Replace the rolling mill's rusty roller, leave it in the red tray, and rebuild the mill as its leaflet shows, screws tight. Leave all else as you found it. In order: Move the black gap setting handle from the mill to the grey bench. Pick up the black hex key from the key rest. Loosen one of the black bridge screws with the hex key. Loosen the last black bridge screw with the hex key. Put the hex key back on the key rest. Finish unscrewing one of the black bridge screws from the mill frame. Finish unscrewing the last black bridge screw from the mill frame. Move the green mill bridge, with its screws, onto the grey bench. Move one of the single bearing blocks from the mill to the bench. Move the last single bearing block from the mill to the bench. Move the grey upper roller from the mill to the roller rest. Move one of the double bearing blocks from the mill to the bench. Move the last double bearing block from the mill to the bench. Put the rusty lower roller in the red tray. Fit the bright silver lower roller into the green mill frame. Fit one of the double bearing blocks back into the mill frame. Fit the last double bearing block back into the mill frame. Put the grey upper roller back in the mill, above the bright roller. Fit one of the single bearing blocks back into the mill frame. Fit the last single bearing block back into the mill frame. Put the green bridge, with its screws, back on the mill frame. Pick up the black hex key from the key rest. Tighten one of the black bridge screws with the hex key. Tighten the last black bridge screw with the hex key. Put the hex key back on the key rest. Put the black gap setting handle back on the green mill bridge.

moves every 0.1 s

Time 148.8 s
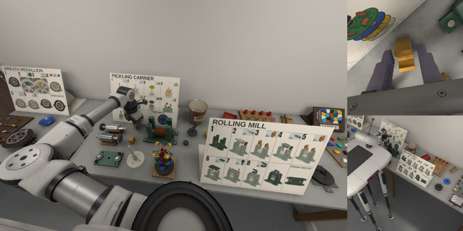C546 R444639361500600500580500440034e417572275 E509546

R504469498500498500500
R511461497500495500500
R517457494500492500500
R521456493500490500500
R526458491500489500500
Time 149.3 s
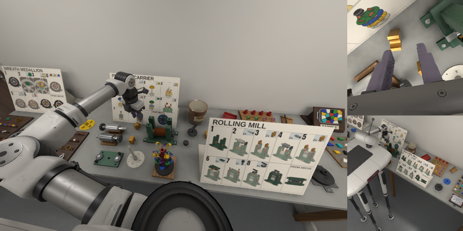C546 R450619359500600501586501449034e419561274 E509546

R531462489500489500500
R536468487500488500500
R540476486499488500500
R544485485499488499500
R547493484500488499500
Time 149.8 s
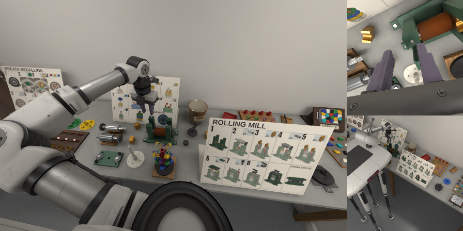C546 R470604353499600501595501469034e422550276 E509546

R547498484500488500500
R546502484500488500500e509494515
R540507486499489499500e505508518
R530511490499493499500e502515517
R518509494500496500500e501510511
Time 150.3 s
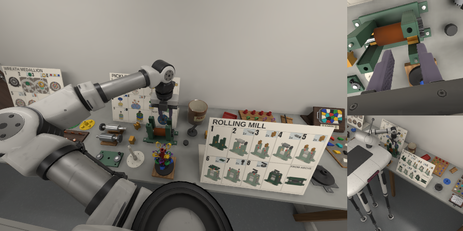C546 R490605345500600500599500487034e426549283 E509546

R508504497e501502504
hold
hold
hold
hold
